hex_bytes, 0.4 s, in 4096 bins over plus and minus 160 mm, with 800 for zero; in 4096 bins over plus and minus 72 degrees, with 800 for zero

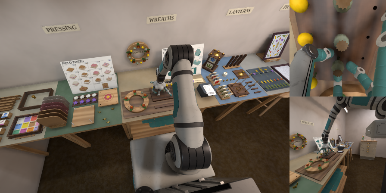R 126 895 651, 0 100 0, -64 0 -77, 34, tips 0 -25 147, 110 -35 132, 15 20 146, -14 20 147, -113 -37 129. Base. Camera 942, 0 83 56, 100 0 0

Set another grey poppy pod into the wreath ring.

7FC7FE81C800800800DB380085C7FF8008008007CE7C57FD8367B9800800800800800800800
